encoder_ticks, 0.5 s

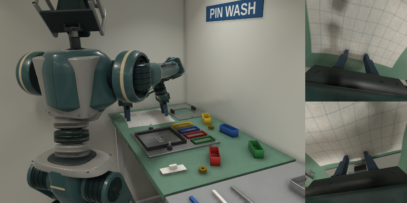R joints 89 10 -115 51 -86 71 -86, 613 -129 15, 11 -14 -98, 79 62 0, 46. L joints 76 20 -90 86 76 -83 16, 474 48 13, 1 -1 -100, -78 -63 0, 46. Torso joints 407. Base. Camera -738 -599 484, 89 36 -27, 36 -93 -4
3057,2160,744,2630,1073,2850,1074,46,2908,2277,1020,3030,2917,1102,2229,46,407,0,0,2048

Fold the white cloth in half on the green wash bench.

3051,2156,743,2623,1072,2846,1072,36,2905,2273,1016,3025,2912,1104,2229,36,406,0,0,2048
